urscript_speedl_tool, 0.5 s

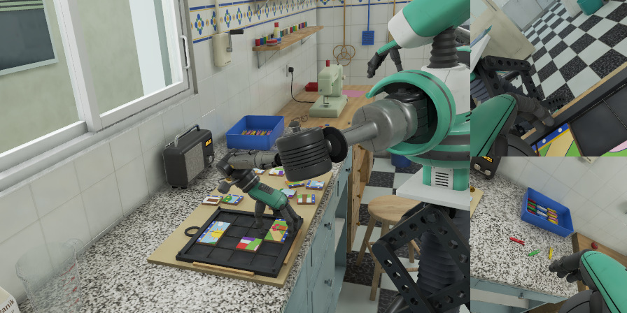R 506 306 1484, 0 100 0, -73 0 68, 96, tips 15 -12 123, 21 106 124, 4 106 125, -13 107 122, -28 104 102. L 64 601 989, 9 99 -3, -92 10 37, 63, tips 15 -7 125, 24 -85 126, 6 -86 125, -10 -41 63, -21 -39 58. Base. Camera 638, -3 36 93, 100 8 0

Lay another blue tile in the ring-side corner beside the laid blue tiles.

speedl(in_tool([0.000, 0.000, 0.000, 0.00, 0.00, 0.00]), a=5) # right
rq_move(0) # right
set_thumb([0.000, 0.000, 0.000]) # right
set_index([0.000, 0.000, 0.000]) # right
set_middle([0.000, 0.000, 0.000]) # right
set_ring([0.000, 0.000, 0.000]) # right
set_little([0.000, 0.000, 0.000]) # right
speedl(in_tool([-0.061, 0.061, -0.066, -0.06, -0.04, -0.49]), a=5) # left
rq_move(87) # left
set_thumb([0.000, 0.000, 0.000]) # left
set_index([0.000, 0.000, 0.000]) # left
set_middle([0.000, 0.000, 0.000]) # left
set_ring([0.000, 0.002, 0.005]) # left
set_little([-0.001, 0.000, 0.003]) # left
set_base([0.000, 0.000, 0.000])
